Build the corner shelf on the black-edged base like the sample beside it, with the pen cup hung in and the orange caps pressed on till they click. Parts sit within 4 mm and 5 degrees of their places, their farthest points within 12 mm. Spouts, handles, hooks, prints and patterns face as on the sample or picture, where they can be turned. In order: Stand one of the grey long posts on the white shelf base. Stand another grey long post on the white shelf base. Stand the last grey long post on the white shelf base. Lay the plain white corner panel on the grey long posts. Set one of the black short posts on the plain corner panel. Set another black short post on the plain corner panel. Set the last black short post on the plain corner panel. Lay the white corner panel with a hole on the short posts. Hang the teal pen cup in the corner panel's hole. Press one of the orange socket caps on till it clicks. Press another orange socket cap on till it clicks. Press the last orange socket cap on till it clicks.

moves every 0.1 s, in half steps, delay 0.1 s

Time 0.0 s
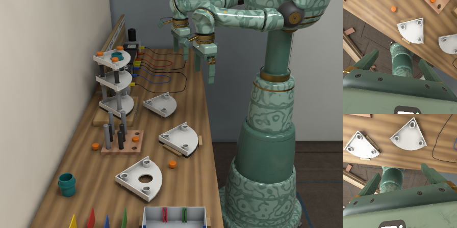C529 R506637638500600500468500595110e572578668 L526629561499600500467500595110e599575566

hold
R498498502
R486496507498500504500e493500514
R469494518497500510500e482500537
R451488529497500516500e471500562
R442484539495500520500e462494580
R438480545493500522500e457486594
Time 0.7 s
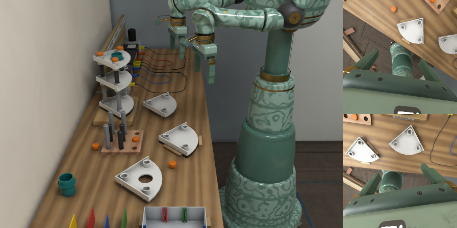C529 R498635643491600498468499595110e566577680 L526630561499600500467500595110e599575566

R443478551493500520500e454476605
R453480555493498516500e456468605
R463482554493498512500e461462598
R473482552494500508500e467458586
R484486545496500504500e476462567
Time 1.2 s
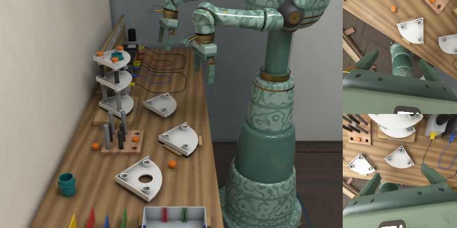C529 R486630655476597493467499594110e557571701 L526629561499600500467500595110e599575566

R492490530e484472547
R497496516e491484525
hold
hold
hold
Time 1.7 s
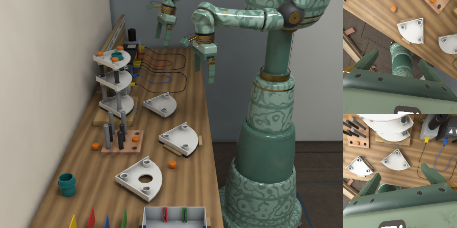C529 R484628662474596491467500594110e553565712 L526629561499600500467500595110e599575566

L500498500
L492496506500502502500
L477490515502508506500e489496489
L459482528505514510500e481492475
L448478539507518514500e472488467
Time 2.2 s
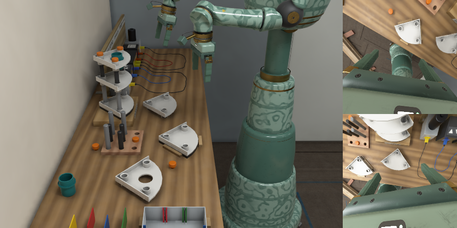C529 R484628662474596491467500594110e553565712 L521627565495600501473497596110e596574564

L442474547507520514500e464484460
L443474553507524514500e457478452
L453480551507526512500e453470444
L464490540506526506500e453464438
L477500523504522502500e452458434
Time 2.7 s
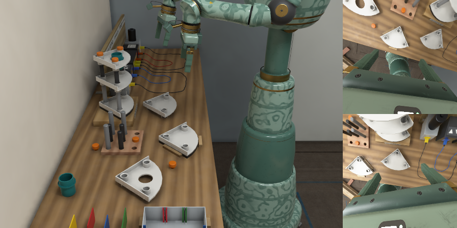C529 R484628662474596491467500594110e553565712 L509622577486599508493491599110e587570554

L490510501502516496500e454452434
L501516474500508492500e458446432
L507520450497502490500e464444434
R502498500 L512522427495496488500e471442437
L511518411495490488500e477444443
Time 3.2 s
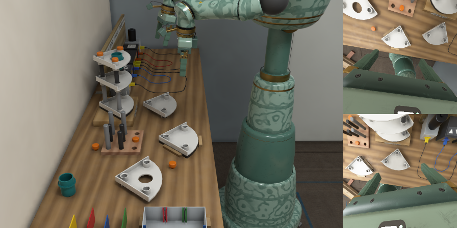C529 R484628662474596491467500594110e553565712 L507627571493599508502492600110e576557537

L511512405493484490500e483448449
L509508409494482492500e488454457
L508504417494484494500e492460466
L505500436494488496500e495468476
L504498458496492498500e497480484
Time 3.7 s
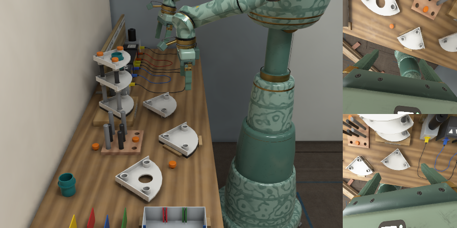C529 R484628662474596491467500594110e553565712 L510630548500600501488499599110e571544525

L503498480
L502498494
hold
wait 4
L502498502
hold
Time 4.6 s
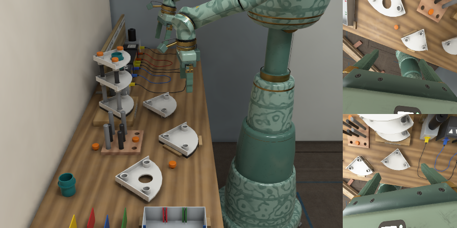C529 R484628662474596491467500594110e553565712 L510630544500600500486500599110e571541523

hold
hold
B500500497
B502502487
B504504472
B506506458
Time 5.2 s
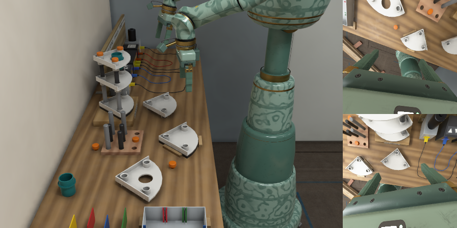C529 R485628665474596492470500595110e556565713 L508629546500600500488500599110e566541523

B508507447
B510509437
B511510430
B511510427
B512509425
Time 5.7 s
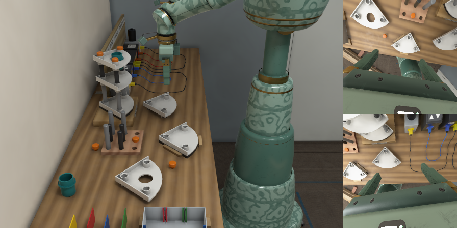C529 R492628683473596497489500599110e570565716 L492629562500600500508500600110e547541528

B511509428
B510509433
B509508442
B508507453
B505505465
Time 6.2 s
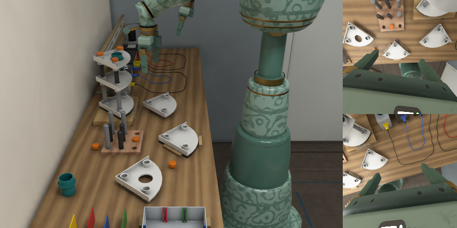C529 R507628704473596504514500599110e591565717 L476629588500600500533500595110e520541540

B503503480
hold
hold
hold
hold
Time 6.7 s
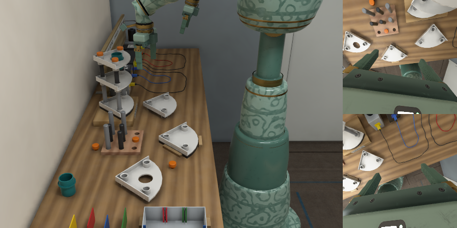C529 R511628709473596506521500598110e597565716 L473629595500600500539500592110e514541545

L500500500
hold
hold
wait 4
R500498500e500506502 L500498500e498504494
Re500510504 Le496506492
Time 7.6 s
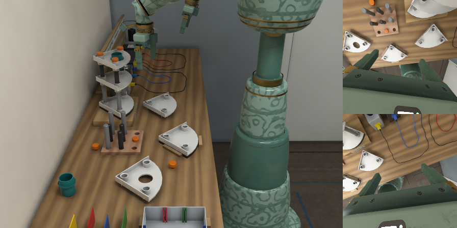C529 R511628709473596506521500598110e596565716 L473629595500600500539500592110e514541545

Re500512506 Le496508492
Re500512506 Le496508492
Re500514506 Le495508490
Re500516506 Le495510490
Re500518506 Le495510490
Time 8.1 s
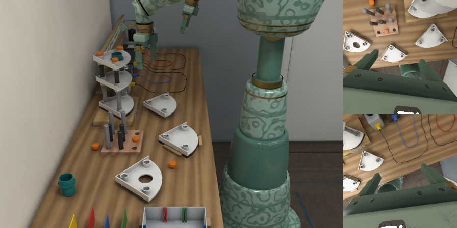C529 R511628709473596506521500598110e597568717 L473629595500600500539500592110e513543543

Re500520506 Le495512490
Re500522508 Le495514488
Re499522510 L500498500e493514488
Re499524510 Le493514488
R500498502e499526510 Le493516488
